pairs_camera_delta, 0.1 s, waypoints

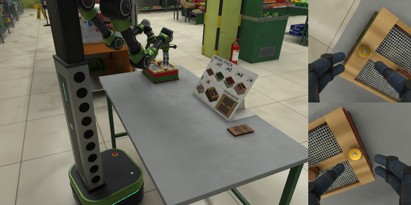R 84 -310 1845, 2 88 47, 7 47 -88, 50, tips 0 -34 146, 12 33 147, -12 33 147. L -15 -413 2047, 4 87 49, 77 29 -57, 50, tips 0 34 145, 12 -32 146, -12 -33 146. Base. Camera 746, -1 -89 -46

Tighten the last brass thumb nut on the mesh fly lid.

R: position x=-27 y=+5 z=-115 rotation rx=-0.8 ry=-13.6 rz=-6.8 grip=-1 thumb thumb_x=+0 thumb_y=+1 thumb_z=-1 index index_x=+0 index_y=+0 index_z=+0 middle middle_x=+0 middle_y=+0 middle_z=+0 | L: position x=-108 y=-46 z=-15 rotation rx=+14.6 ry=+6.9 rz=-6.5 grip=-1 thumb thumb_x=+0 thumb_y=+0 thumb_z=+0 index index_x=+0 index_y=-1 index_z=+1 middle middle_x=+0 middle_y=+0 middle_z=+1 | base forward=+0 left=+0 turn_left=+0.0
